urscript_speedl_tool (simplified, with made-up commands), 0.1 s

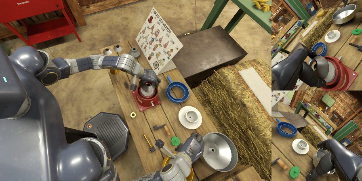R 238 649 7, 20 97 15, 77 -25 59, 96, tips 15 -12 123, 21 106 124, 4 106 125, -13 107 122, -28 104 102. L 69 656 316, 1 100 0, -100 1 -4, 77, tips 15 0 124, 24 -92 126, 6 -92 125, -10 -43 57, -22 -41 52. Base. Camera 864, -1 92 40, 100 1 0

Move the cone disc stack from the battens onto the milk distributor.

right: speedl(in_tool([0.000, 0.000, 0.000, 0.00, 0.00, 0.00]), a=5)
right: rq_move(0)
right: set_thumb([0.000, 0.000, 0.000])
right: set_index([0.000, 0.000, 0.000])
right: set_middle([0.000, 0.000, 0.000])
right: set_ring([0.000, 0.000, 0.000])
right: set_little([0.000, 0.000, 0.000])
left: speedl(in_tool([0.002, -0.001, 0.059, 0.00, 0.00, 0.00]), a=5)
left: rq_move(89)
left: set_thumb([0.000, 0.000, 0.000])
left: set_index([0.000, 0.000, 0.000])
left: set_middle([0.000, 0.000, 0.000])
left: set_ring([0.000, 0.000, 0.000])
left: set_little([0.000, 0.000, 0.000])
set_base([0.000, 0.000, 0.00])
